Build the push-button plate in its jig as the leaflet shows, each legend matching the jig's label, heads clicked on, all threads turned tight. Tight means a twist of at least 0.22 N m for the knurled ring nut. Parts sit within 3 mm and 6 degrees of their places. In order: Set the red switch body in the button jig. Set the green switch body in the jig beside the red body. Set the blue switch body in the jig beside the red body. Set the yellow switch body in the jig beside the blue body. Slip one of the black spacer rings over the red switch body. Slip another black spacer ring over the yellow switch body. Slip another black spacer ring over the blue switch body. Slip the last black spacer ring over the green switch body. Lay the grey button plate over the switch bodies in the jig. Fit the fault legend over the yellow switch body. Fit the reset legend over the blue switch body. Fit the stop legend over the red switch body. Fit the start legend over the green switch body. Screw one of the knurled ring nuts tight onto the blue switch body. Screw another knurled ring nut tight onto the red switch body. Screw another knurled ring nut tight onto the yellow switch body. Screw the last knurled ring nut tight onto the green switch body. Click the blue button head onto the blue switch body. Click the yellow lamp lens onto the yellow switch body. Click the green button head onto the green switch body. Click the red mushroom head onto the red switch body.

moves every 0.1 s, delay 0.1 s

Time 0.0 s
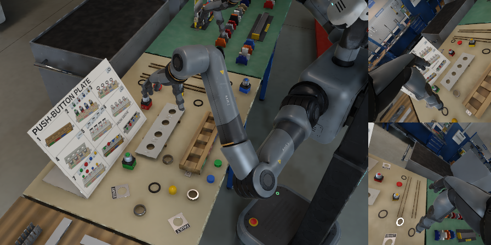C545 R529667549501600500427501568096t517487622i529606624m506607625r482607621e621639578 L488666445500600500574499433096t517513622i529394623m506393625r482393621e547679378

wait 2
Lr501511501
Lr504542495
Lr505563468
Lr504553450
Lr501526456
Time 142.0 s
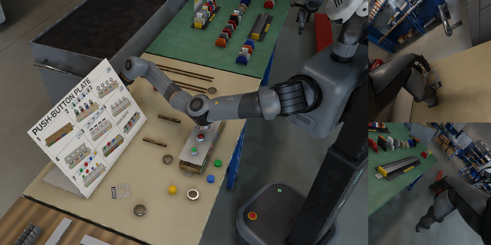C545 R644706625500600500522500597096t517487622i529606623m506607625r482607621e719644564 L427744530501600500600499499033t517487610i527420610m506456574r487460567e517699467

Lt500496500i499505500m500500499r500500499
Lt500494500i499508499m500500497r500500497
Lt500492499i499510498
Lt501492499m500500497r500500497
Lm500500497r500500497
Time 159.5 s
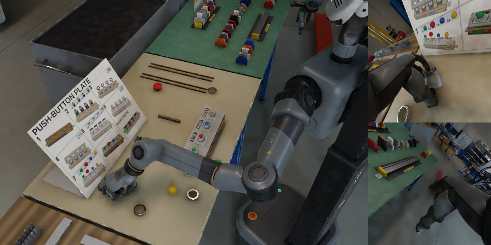C545 R644706625500600500522500597096t517487622i529606623m506607625r482607621e719645564 L446743411500600500593500536033t517487609i527419610m506456575r487460566e553687383

Lt500492500i499509499
Lm500500497r500500497
Lt501492499m500500497r500500497
Li499509498m500500497r500500497
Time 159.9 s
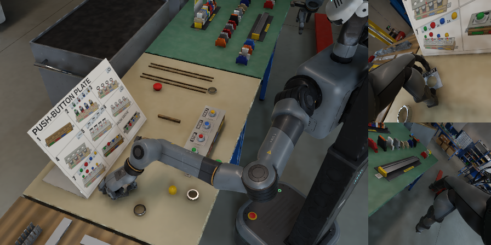C545 R644706625500600500522500597096t517487622i529606623m506607625r482607621e719645564 L446743411500600500593500536032t516487610i527420611m506456572r487460563e553687383

L500501499m500500497
L500498499m500500497r500500497
L500494499
L500488500m500500497r500499497
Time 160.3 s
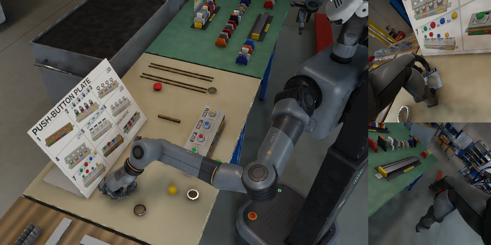C545 R644706625500600500522500597096t517487622i529606623m506607625r482607621e719645564 L446743411501600500593499536032t516487610i527420611m506456568r487460560e553687383

L500480500
L500475500m500500497
L500483500m500499498r500499499
L500494500
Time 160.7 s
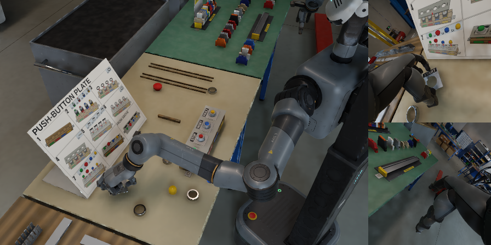C545 R644706625500600500522500597096t517487622i529606623m506607625r482607621e719645564 L446736411501600500593499536032t516487610i527420611m506456565r487459557e553686383

hold
L500500500
B500500501
B499500507
B498500518
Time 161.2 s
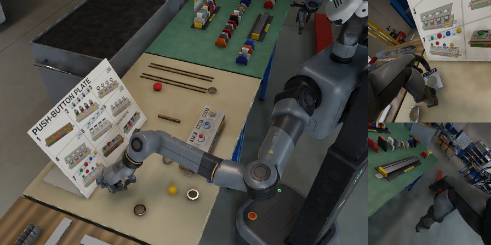C545 R644706625500600500522500597096t517487622i529606623m506607625r482607621e719645564 L446734411501600500593499536033t516487610i527420611m506455564r487458557e553685383

B496500531
R499499499 L500501498 B494500544
L501501497 B493500555
R499499499 B492500564
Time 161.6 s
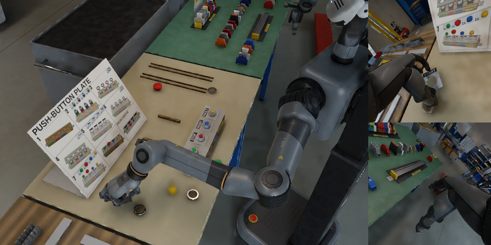C545 R633706624500600499515500599096t517487622i529606623m506607625r482607621e713645569 L453734395501600500590499543033t516487610i527420611m506455564r487458557e561685375

R499500500 B491499570
L500499500 B491499575
B490499578
L500500499500499500500 B490499578
